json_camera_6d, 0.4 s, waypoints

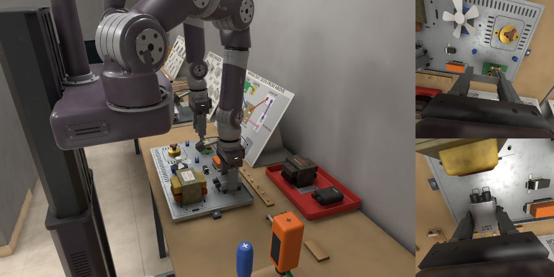R 67 133 934, 2 89 45, -32 -42 85, 49. L -31 -36 1078, 3 89 45, -31 -42 85, 56. Base. Camera 568, -3 -89 -45
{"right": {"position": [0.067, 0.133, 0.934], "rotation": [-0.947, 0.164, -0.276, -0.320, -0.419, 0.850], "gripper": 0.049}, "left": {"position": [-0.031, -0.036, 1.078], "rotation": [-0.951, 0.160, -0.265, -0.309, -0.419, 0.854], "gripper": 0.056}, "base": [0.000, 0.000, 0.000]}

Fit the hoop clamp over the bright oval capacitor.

{"right": {"position": [0.067, 0.139, 0.937], "rotation": [-0.947, 0.165, -0.276, -0.320, -0.419, 0.850], "gripper": 0.039}, "left": {"position": [-0.031, -0.036, 1.078], "rotation": [-0.951, 0.160, -0.265, -0.309, -0.419, 0.854], "gripper": 0.047}, "base": [0.000, 0.000, 0.000]}
